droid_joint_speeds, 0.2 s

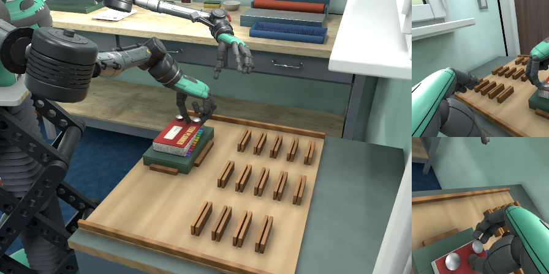R joints 79 40 -101 113 33 -62 77, 469 -49 83, 3 1 -100, 97 23 3, 24, tips 15 27 124, 24 66 125, 6 66 125, -10 41 66, -21 39 60. L joints 62 39 -67 57 141 -60 -63, 573 129 137, -14 -61 -78, -55 71 -45, 96, tips 15 12 123, 21 -106 124, 4 -106 125, -13 -107 122, -28 -104 102. Torso joints 323. Base. Camera 446 -974 580, 5 86 -52, 100 -6 0

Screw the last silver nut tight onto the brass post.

[-0.01, 0.01, -0.01, 0.00, -0.02, 0.01, 0.00, 0.81, -0.001, 0.026, 0.000, -0.005, -0.020, 0.000, 0.000, -0.018, 0.000, 0.000, 0.000, 0.000, 0.000, 0.000, 0.000, 0.00, 0.00, 0.00, 0.00, 0.00, 0.00, 0.00, 0.00, 0.000, 0.000, 0.000, 0.000, 0.000, 0.000, 0.000, 0.000, 0.000, 0.000, 0.000, 0.000, 0.000, 0.000, 0.000, 0.000, 0.000, 0.000, 0.00]
